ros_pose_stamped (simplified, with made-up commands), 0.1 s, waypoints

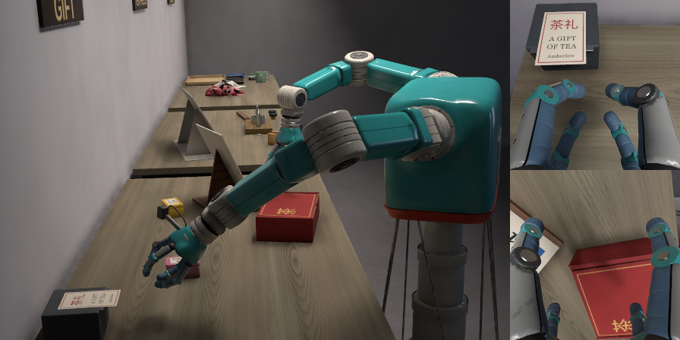R 484 -172 143, 7 3 -100, -70 71 -3, 126, tips 0 -73 123, 73 0 123, 0 73 123, -73 0 123. L 523 584 101, 69 31 -65, 71 -46 53, 34, tips 0 24 123, 24 0 123, 0 -23 123, -24 0 123. Base. Camera -160 1715 665, 36 -90 -26, -93 -36 -3
right_pose: {position: {x: 0.4838, y: -0.1722, z: 0.1428}, orientation: {x: -0.380, y: 0.924, z: -0.001, w: 0.037}}
right_gripper: {position: 0.1261}
right_thumb: {thumb_x: 0.0000, thumb_y: -0.0726, thumb_z: 0.1234}
right_index: {index_x: 0.0727, index_y: 0.0000, index_z: 0.1232}
right_middle: {middle_x: 0.0000, middle_y: 0.0728, middle_z: 0.1232}
right_ring: {ring_x: -0.0727, ring_y: 0.0000, ring_z: 0.1231}
left_pose: {position: {x: 0.5231, y: 0.5838, z: 0.1013}, orientation: {x: 0.750, y: 0.513, z: 0.412, w: 0.075}}
left_gripper: {position: 0.0339}
left_thumb: {thumb_x: 0.0000, thumb_y: 0.0241, thumb_z: 0.1231}
left_index: {index_x: 0.0237, index_y: 0.0000, index_z: 0.1234}
left_middle: {middle_x: 0.0000, middle_y: -0.0233, middle_z: 0.1229}
left_ring: {ring_x: -0.0239, ring_y: 0.0000, ring_z: 0.1232}
base: {forward: 0.0000, left: 0.0000, turn_left: 0.000}

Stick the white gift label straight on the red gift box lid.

right_pose: {position: {x: 0.4962, y: -0.1824, z: 0.1434}, orientation: {x: -0.448, y: 0.894, z: -0.004, w: 0.026}}
right_thumb: {thumb_x: 0.0000, thumb_y: -0.0716, thumb_z: 0.1238}
right_index: {index_x: 0.0719, index_y: 0.0000, index_z: 0.1236}
right_middle: {middle_x: 0.0000, middle_y: 0.0732, middle_z: 0.1232}
right_ring: {ring_x: -0.0726, ring_y: 0.0000, ring_z: 0.1232}
left_pose: {position: {x: 0.5226, y: 0.6170, z: 0.0971}, orientation: {x: 0.748, y: 0.513, z: 0.415, w: 0.074}}
left_gripper: {position: 0.0344}
left_thumb: {thumb_x: 0.0000, thumb_y: 0.0246, thumb_z: 0.1229}
left_index: {index_x: 0.0224, index_y: 0.0000, index_z: 0.1228}
left_middle: {middle_x: 0.0000, middle_y: -0.0236, middle_z: 0.1230}
left_ring: {ring_x: -0.0242, ring_y: 0.0000, ring_z: 0.1233}
base: {forward: 0.0001, left: 0.0000, turn_left: 0.000}
